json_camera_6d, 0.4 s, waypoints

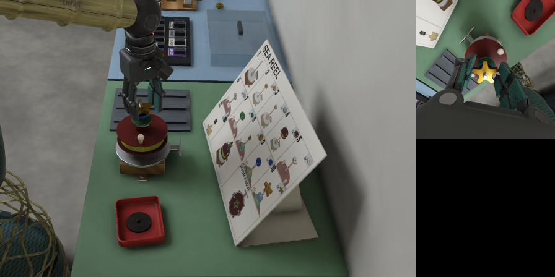R -150 -79 1124, -6 74 67, -83 34 -45, 49. Camera 881, 6 -74 -67
{"arm": {"position": [-0.150, -0.079, 1.124], "rotation": [0.558, 0.582, -0.591, -0.828, 0.340, -0.447], "gripper": 0.049}}

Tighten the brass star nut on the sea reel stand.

{"arm": {"position": [-0.154, -0.077, 1.125], "rotation": [0.018, 0.668, -0.744, -0.998, -0.034, -0.054], "gripper": 0.040}}
